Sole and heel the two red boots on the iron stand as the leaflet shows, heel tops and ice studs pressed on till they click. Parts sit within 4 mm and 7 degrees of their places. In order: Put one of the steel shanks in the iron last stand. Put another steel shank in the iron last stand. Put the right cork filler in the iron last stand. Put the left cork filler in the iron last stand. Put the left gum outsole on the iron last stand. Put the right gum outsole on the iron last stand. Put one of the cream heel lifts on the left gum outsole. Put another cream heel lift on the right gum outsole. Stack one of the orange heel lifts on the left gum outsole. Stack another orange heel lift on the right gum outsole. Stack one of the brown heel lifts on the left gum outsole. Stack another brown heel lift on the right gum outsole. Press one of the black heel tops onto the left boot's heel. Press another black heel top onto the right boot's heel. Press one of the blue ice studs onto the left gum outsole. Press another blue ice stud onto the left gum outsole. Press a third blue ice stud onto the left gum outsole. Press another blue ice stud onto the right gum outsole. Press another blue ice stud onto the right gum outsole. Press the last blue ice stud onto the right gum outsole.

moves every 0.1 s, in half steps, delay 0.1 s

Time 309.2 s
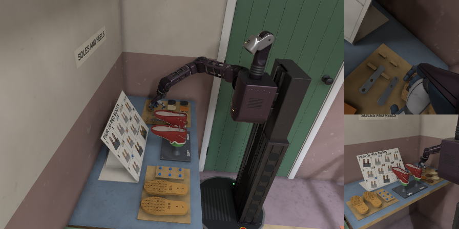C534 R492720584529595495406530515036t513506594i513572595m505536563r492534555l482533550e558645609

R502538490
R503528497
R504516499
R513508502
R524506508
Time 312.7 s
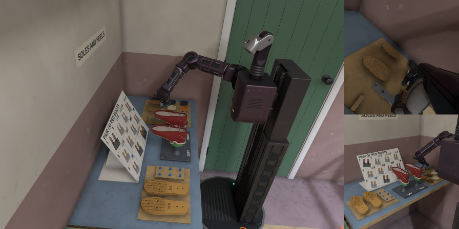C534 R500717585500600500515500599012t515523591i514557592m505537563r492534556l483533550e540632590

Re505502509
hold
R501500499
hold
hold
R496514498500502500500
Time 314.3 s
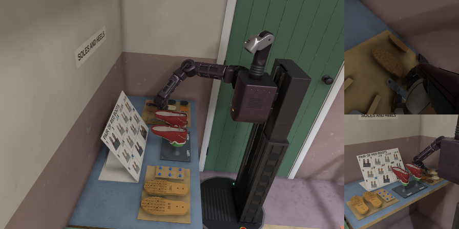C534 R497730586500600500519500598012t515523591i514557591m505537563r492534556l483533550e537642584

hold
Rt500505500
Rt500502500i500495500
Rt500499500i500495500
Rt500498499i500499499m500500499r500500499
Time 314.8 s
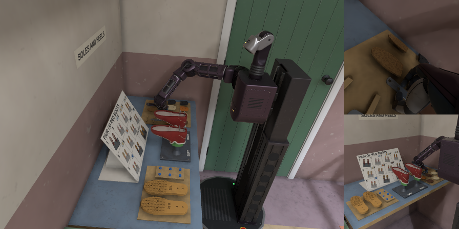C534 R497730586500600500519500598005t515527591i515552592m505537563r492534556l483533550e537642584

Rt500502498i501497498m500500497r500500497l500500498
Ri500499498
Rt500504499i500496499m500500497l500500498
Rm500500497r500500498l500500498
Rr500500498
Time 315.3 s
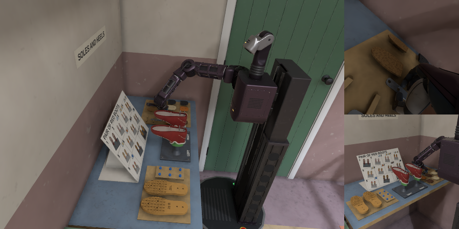C534 R497730586500600500519500598005t515526590i515551591m505537559r492534553l482533548e537642584

R501502499m500500497r500500498l500500498
Rr500500498
Rm500500497r500500498l500501498
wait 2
R501494499m500501499r500501499
R501486499e507486513
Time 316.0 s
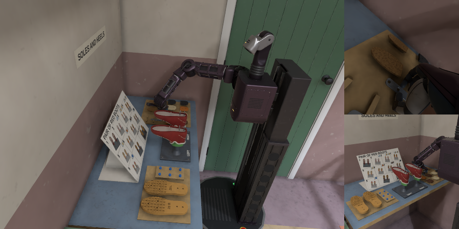C534 R497730586500600500519500598005t515526590i515550591m505537554r492534550l482534544e537642585

R500482497e505484512
R502482496
R502474496500496500500
R503466494500490500500t501505498i501496498r500501499
R505462485500480500500
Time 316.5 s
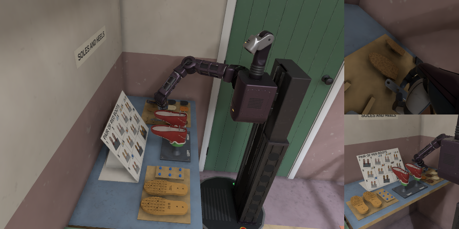C534 R497724586500600500517500599005t514526590i515550592m505538554r492534549l482534544e537638586

R508460476501470501500
R510460472501464501500
R510462469500462500500e519460523
R507464469499462501500e518460519
R507464469499462501500e520464522
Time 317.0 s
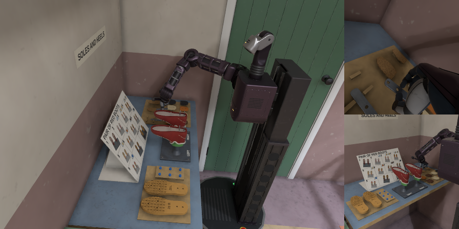C534 R499713579499600500486500599005t515526590i515550592m505538554r492535548l482534544e540627589

R510462469500464500500e523468525
R510462469500464500500
R508464471499462501500
R508464471499462501500
R510464469499462501500
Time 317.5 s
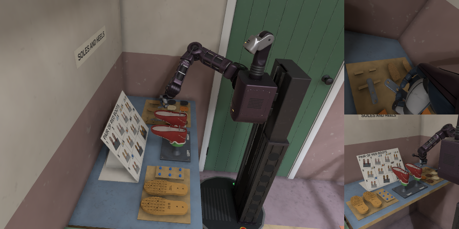C534 R501702572498600499452500588005t515526590i515550592m505538554r492535548l482534544e543618592

R508464468499462501500
R507462469499462501500
R508462471499464501500e534474528
R510464469499464501500e536474527
R508464468500462500500e538490538
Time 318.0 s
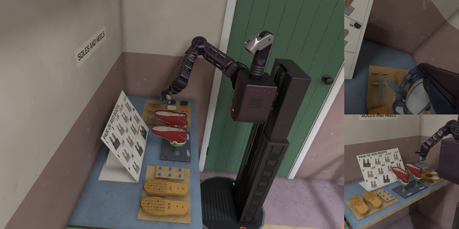C534 R503692564497600497425500566005t515526590i515550592m505538554r492535548l482534544e549611595

R508464468500462500500e540504547
R508466468499462501500e540510547
R510466466497462500500e540514547
R509466465497462500500e538518544
R509468465499462501500e537518540
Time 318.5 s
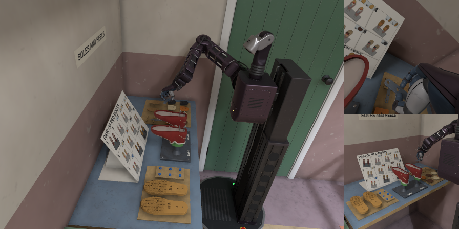C534 R505682556498600495406500535005t515526590i515550592m505538554r492535548l482534544e555609601

R510472464499464501500e534512534
R510472461497464500500e530516532
R510472461499462499500e528516531
R510476461499462499500e526508525
R510476458497462500500e523502519
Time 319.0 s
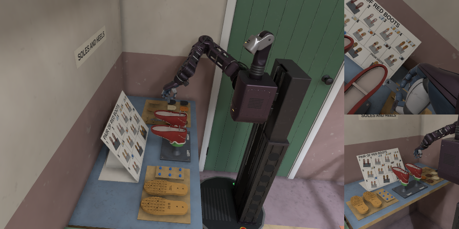C534 R508674546500600494400500500005t515526590i515550592m505538554r492535548l482534544e558611605

R512478457497462500500e521496514
R512482457497464500500
R512486454499464499500
R510490452499462499500
R510494452497462500500
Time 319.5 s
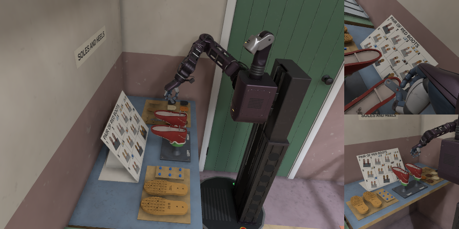C534 R511668534503600493406500465005t515526590i515550592m505538554r492535548l482534544e558608603

R513500452497462500500
R513504450499462499500
R512506451499464499500
R512508451499464499500
R513510452499462499500e492510497
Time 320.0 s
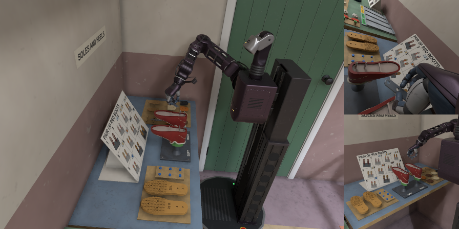C534 R514668522507600493425500434005t515526590i515550592m505538554r492535548l482534544e553608598

R513514452499462499500
R513516452499462499500
R512516454499462499500
R512516454500462500500
R513516452500462500500
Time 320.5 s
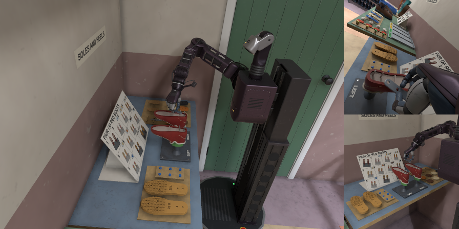C534 R517672510510599495453501412005t515526590i515550592m505538554r492535548l482534544e545611591

R512516457499466499500
R508510473497478500500
R505504490
R503502497
hold
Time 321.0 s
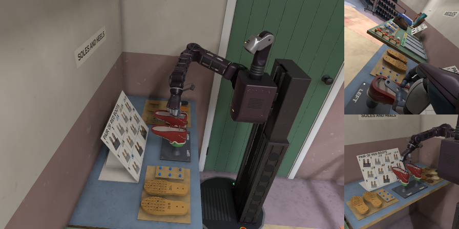C534 R519674503511599496472500404005t515526590i515550592m505538554r492535548l482534544e540617585

R502502493500498500500
R505508479501484499500
R509514462501470499500
R512516457500470500500e486526485
R511514462500476500500e492518491
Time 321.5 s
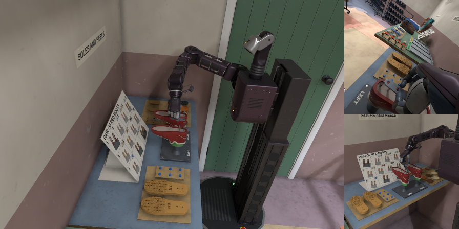C534 R520676498512599498486500401005t515526590i515550592m505538554r492535548l482534544e537621581

R508508476
hold
R501502499500500500500
hold
hold
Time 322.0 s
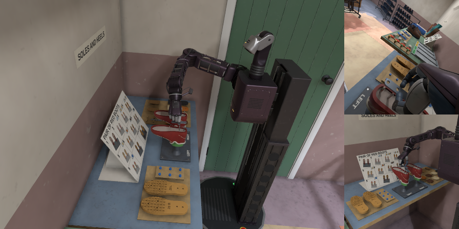C534 R521677494513599499494500400005t515526590i515550592m505538554r492535548l482534544e535623577

R500508497500494503500
R500514497500490506500
R500514497498492504500
R500514497500496503500
R500512497
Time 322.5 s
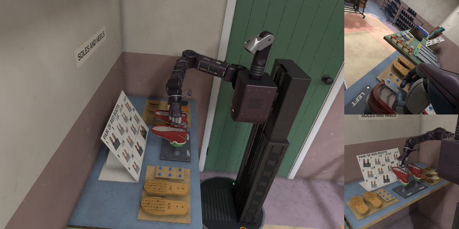C534 R521680494510599499500499400005t515526590i515550592m505538554r492535548l482534544e534625577

R500510497
R501510499500508500500
R501510499500514500500
R501508499500512500500
R503508497500508500500
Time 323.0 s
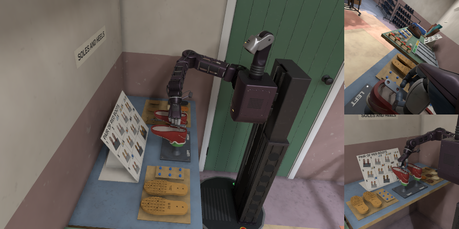C534 R521682494510600499494499400005t515526590i515550592m505538554r492535548l482534544e534625577

R502508496500500500500
R502506496500492500500
hold
R501502499
hold
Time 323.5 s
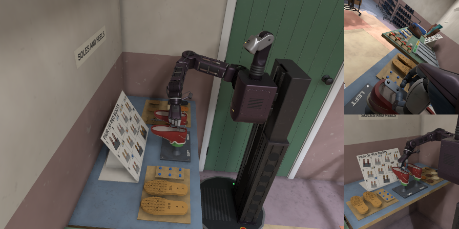C534 R521683494510600499495499400005t515526590i515550592m505538554r492535548l482534544e534626577

hold
hold
hold
R500504497
hold
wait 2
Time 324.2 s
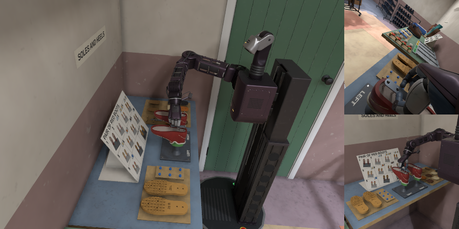C534 R521684494510599499495499400005t515526590i515550592m505538554r492535548l482534544e534626577

R503506497
R503512497
R503518497
R503520497e508506520
R501518499
R501514499
